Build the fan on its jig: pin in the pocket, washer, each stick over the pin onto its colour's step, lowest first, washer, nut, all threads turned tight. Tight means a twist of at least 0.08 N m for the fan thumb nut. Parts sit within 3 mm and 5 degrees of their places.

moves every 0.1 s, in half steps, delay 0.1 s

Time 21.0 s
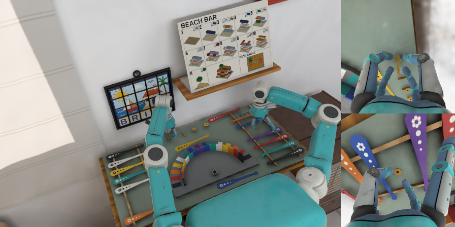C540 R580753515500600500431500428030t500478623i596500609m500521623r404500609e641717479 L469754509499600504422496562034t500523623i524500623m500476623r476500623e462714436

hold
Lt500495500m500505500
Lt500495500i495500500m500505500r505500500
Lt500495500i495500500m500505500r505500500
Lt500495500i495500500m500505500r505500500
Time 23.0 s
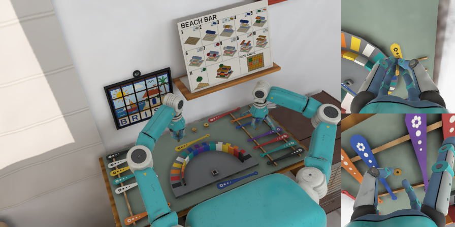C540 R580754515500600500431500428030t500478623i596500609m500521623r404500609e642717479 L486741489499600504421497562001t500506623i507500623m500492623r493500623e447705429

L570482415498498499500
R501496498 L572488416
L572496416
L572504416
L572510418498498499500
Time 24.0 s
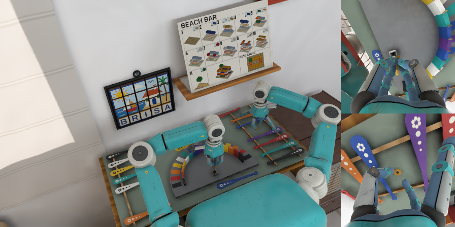C540 R580753515500600500431500428030t500478623i596500609m500521623r404500609e642717479 L521743450499600502420498560001t500506623i507500623m500492623r493500623e453698428

hold
hold
hold
L501498498
hold
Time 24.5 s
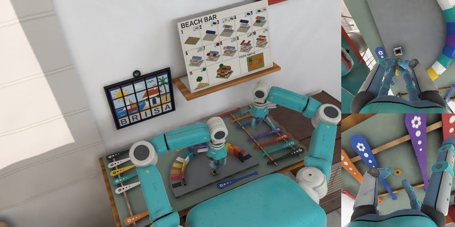C540 R580753515500600500431500428030t500478623i596500609m500521623r404500609e642717479 L522743449499600502420498560001t500506623i507500623m500492623r493500623e454698428

hold
hold
L496504499496502499500
L492510500492504498500
L489512501492506498500
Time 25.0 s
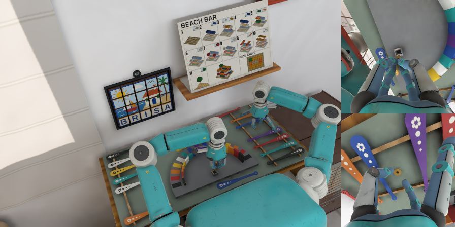C540 R580753515500600500431500428030t500478623i596500609m500521623r404500609e642717479 L521744449500600499421501561001t500506623i507500623m500492623r493500623e453699429

L492510500
L496508499498502499500
L499506498
L501506498
L501508498
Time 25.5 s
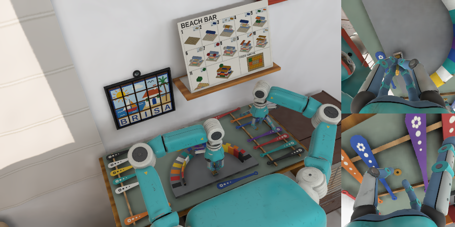C540 R580753515500600500431500428030t500478623i596500609m500521623r404500609e642717479 L520747449501600497422503563001t500506623i507500623m500492623r493500623e451702429

L502508499t500492495i486499491m500515491r512499493
L502506499
L501506498
L501506498
hold
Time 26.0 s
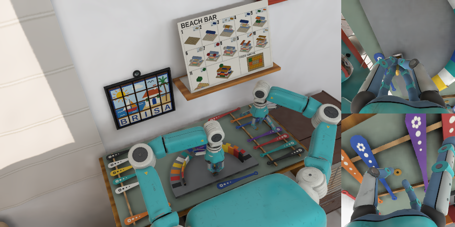C540 R580753515500600500431500428030t500478623i596500609m500521623r404500609e642717479 L520750449501600497422502563001t500506623i507500623m500492623r493500623e451703430

hold
hold
hold
hold
R498506499500498500500
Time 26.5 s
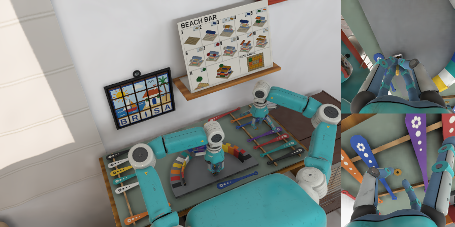C540 R580753515500600500431500428030t500478623i596500609m500521623r404500609e642717479 L520750449501600497422503563001t500506623i507500623m500492623r493500623e451703430

R498516499
R498520499
R500518500
hold
hold
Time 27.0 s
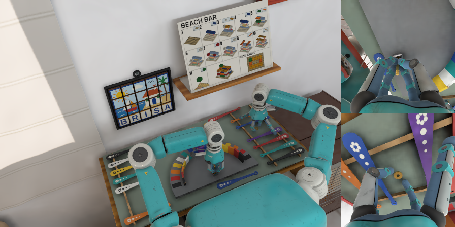C540 R580758516500600500431500427030t500478623i596500609m500521623r404500609e642719479 L520750449501600497422503563001t500506623i507500623m500492623r493500623e451703430

R501498498
hold
hold
hold
hold
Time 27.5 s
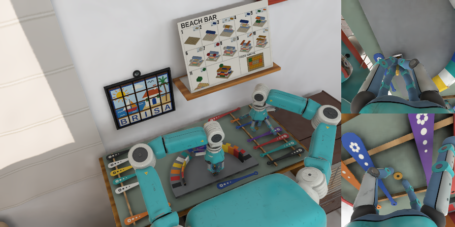C540 R580758516500600500431500427029t500478623i596500609m500521623r404500609e642719479 L520750449501600497422502563001t500506623i507500623m500492623r493500623e451703430

hold
Rm500501500
hold
hold
R500498500t500504500m500496500
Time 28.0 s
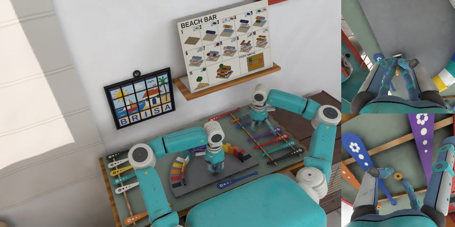C540 R580758516500600500431500427030t500478623i596500609m500521623r404500609e642719479 L520750449501600497422503563001t500506623i507500623m500492623r493500623e451703430

hold
Rt500504500
Rt500504500m500495500
Rt500504500
Rt500504500m500496500
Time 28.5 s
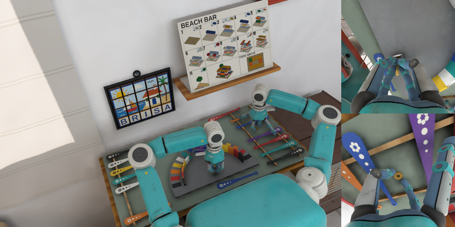C540 R580758516500600500431500427019t500484623i596500609m500516623r404500609e642719479 L520750449501600497422502563001t500506623i507500623m500492623r493500623e451703430

Rt500504500m500495500
Rt500504500
Rt500504500m500495500
Rt500502500m500499500
Rt500503498i499500501m500495497r501500501
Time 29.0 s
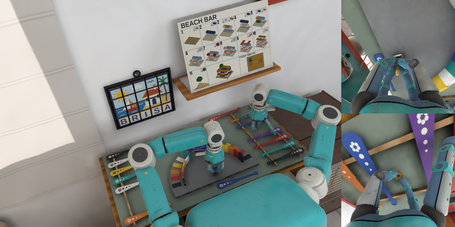C540 R580758516500600500431500427010t500489623i596500609m500513624r404500609e642719479 L520750449501600497422502563001t500506623i507500623m500492623r493500623e451703430

Rt500504497i496500503m500492495r504500503
R501498498t500504497i494500505r506500505 Lt500492496i486499492r512499493
R501496498t500504498i494500505m500493497r506500505
R501492498i495500504r505500504
R501490498i495500504r505500504
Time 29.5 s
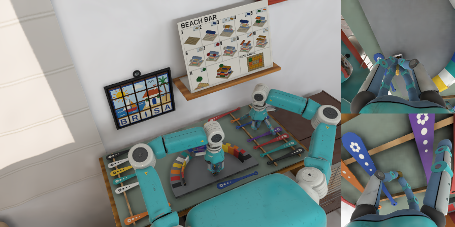C540 R580758516500600500431500427005t500491622i590500614m500509622r410500614e642719479 L520750449501600497422503563001t500507623i507500623m500492623r493500623e451703430

hold
Ri497500502r503500502
Ri499500501r501500501
hold
Lt500494497i489499494m500512494r509499495
Lt500498499i496500498m500504498r503500498
Lt500501500i501500500m500499500r499500500
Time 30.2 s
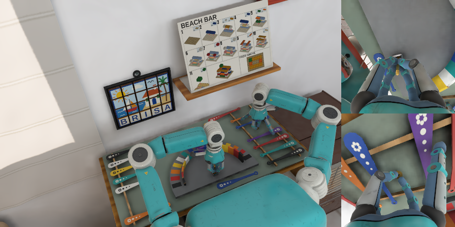C540 R580757516500600500431500427005t500491622i587500616m500509622r413500616e642718479 L520750449500600497422502563002t500507623i507500623m500492624r492500623e451703430

R501496498 Lt500502500i502500500m500498500r498500500
Lt500503500i503500500m500497500r497500500
Lt500504500i504500500m500496500r496500500
Lt500512500i511500500m500489500r488500500
L501496498t500513500i512500500m500488500r488500500
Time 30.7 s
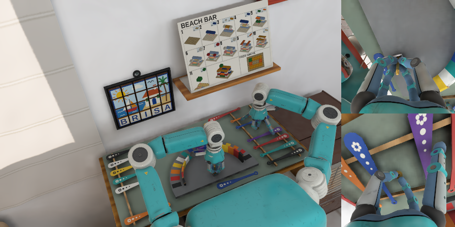C540 R580757516500600500431500427005t500491622i587500616m500509622r413500616e642718479 L520750449501600497422502563012t500513624i512500623m500487624r487500623e451703430

R501494498 L501492498
R499484498502500501500 L501478498
R496472491 L501462498i503500500
R481462470506494502500 L501452498
R464460447507488504500 L496450501500504500500
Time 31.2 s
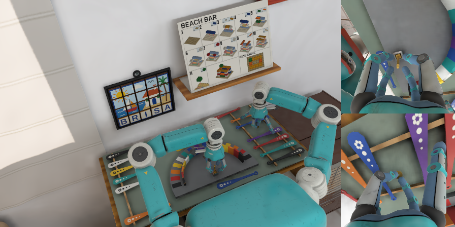C540 R578752513499600502433501426005t500491622i587500616m500509622r413500616e641716479 L520743449501600497422503563032t500523624i522500623m500477624r478500623e452700428

R448464430505484503500 L477456510500520500500
R436466423504482501500 L453466521500540500500
R427470423500480500500e455478515 L432484531501556498500e456498480
R425472422498480499500 L422498537501566498500e447502475
R426472420498480499500 L420504537502570499500e448506476
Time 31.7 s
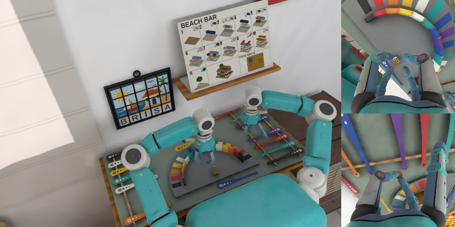C540 R561744493498600504446503416005t500491622i587500616m500509622r413500616e632711482 L506737455501600497453503588032t500523624i523500623m500477624r478500623e444699424

R426474420498480499500e435466510 L419510539502572499500e453516481
R426476420496480499500e430462506 L419512539502572499500e457524484
R426478420496480499500e424470507 L420512537500572500500e461516481
R426482420498480499500 L419512539500572500500e465516483
R426484420498480499500 L419512539502572499500e467522485
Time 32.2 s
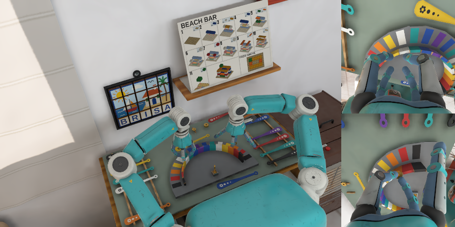C540 R541739471499600502463502407005t500491622i587500616m500509622r413500616e612703484 L484741466500600497517502598032t500523624i523500623m500477624r478500623e432703419

R424488420498480499500 L419514539502572499500e471516484
R426488420498480499500 L419512539502572501500e479508486
R431490426498480499500 L420512537502572501500e480512489
R439494434498482499500 L419512539500572500500
R454496448498488499500 L419512539501572498500
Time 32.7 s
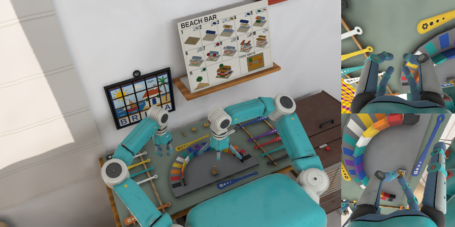C540 R522737451500600501481501402005t500491622i587500616m500509622r413500616e588698480 L461745476500600498574501567032t500523624i523500623m500477624r478500623e427707416

R472498466498492499500 L421514539502572499500
R486498482 L419512539502572501500
L419512539502572501500
L421512539502572501500
L422514537502570501500
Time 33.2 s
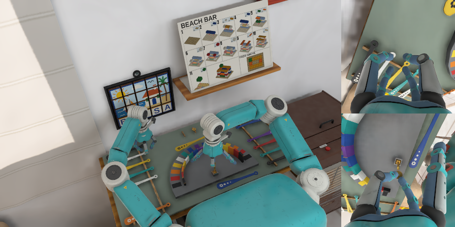C540 R519737446501600500484500401005t500491622i587500616m500509622r413500616e583698478 L439749487500600499600500507032t500523624i523500623m500477624r478500623e427713418

L427512534502566501500
L436510531502558501500
L453506523502544501500
L469502515502530501500
L486498507499516502500
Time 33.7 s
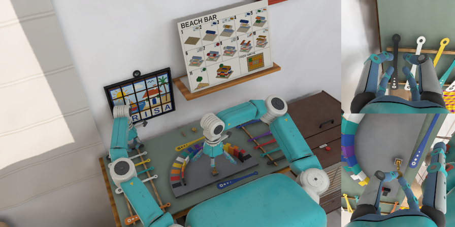C540 R519737446501600500484500401005t500491622i587500616m500509622r413500616e583698478 L424753494501600500592500462032t500523624i523500623m500477624r478500623e433715424

hold
hold
hold
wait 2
R506504502
R510512503
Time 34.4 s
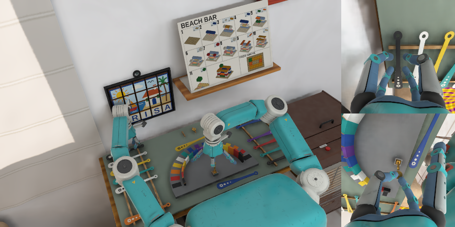C540 R519737446501600500484500401005t500491622i587500616m500509622r413500616e583698478 L423753494500600500591500459032t500523624i523500623m500477624r478500623e434715425

R508512502501500502500
R504506501
R502502499500500500500
hold
hold
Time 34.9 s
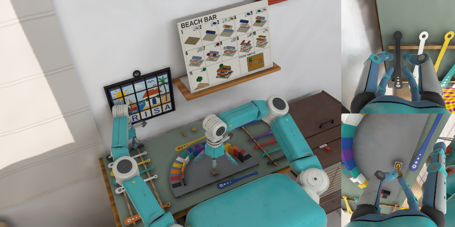C540 R520740447500600500484500401005t500491622i587500616m500509622r413500616e585699480 L423753494500600499591500459032t500523624i523500623m500477624r478500623e434715425

hold
R499500498
R497504497
hold
hold
hold
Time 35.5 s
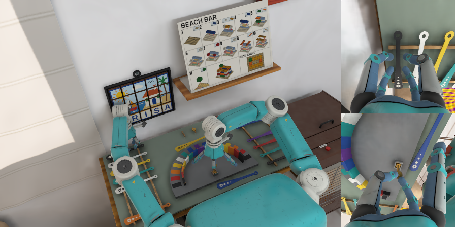C540 R520741447500600500484500401005t500491622i587500616m500509622r413500616e584700480 L423753494500600499591500459032t500523624i523500623m500477624r478500623e434715425

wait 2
R502500499 L499506498
R502502499 L497514497
R502502499 L497516497
R501502498 L500512500
L502506499
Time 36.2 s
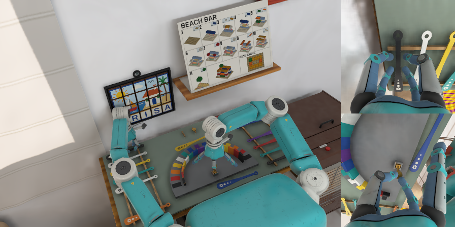C540 R520742447500600500484500401005t500491622i587500616m500509622r413500616e584700480 L423756494500600499591500459032t500523624i523500623m500477624r478500623e433716424

hold
hold
hold
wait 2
L498496499
hold
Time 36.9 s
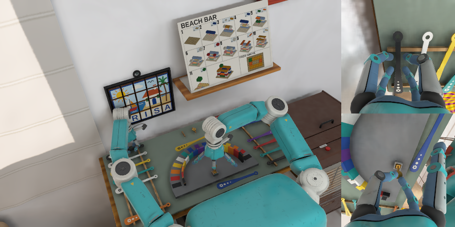C540 R520742447500600500484500401005t500491622i587500616m500509622r413500616e584700480 L423757494500600499591500459032t500523624i523500623m500477624r478500623e433717424

hold
L501496498
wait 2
Rt500502499i501500499m500497498r499500499 L501496498502498501500t500494500i495500500m500506500r505500500
Rt500493500i504500497m500506500r496500497
Rt500484501i505500496m500516501r495500496 Lt500494500i495500500m500506500r505500500
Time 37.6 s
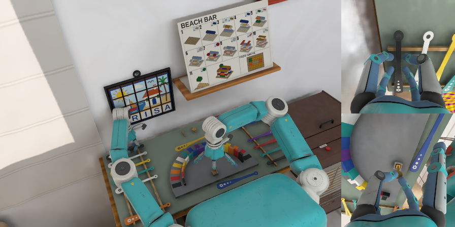C540 R520742447500600500484500401006t500490622i587500616m500509621r413500616e584700480 L422756494500600500592501460025t500519624i520500623m500480624r480500623e432717424

Rt500481501i506500495m500520502r494500495 Lt500494500i494500500m500507500r505500500
R502496499i506500495r494500495 Li494500500r505500500
R502492499i506500495r494500495 Lt500497499i496500499m500505498r504500499
R506478502 Lt500494497i491500496m500510495r509500496
R512468509 Lt500494497r508500496
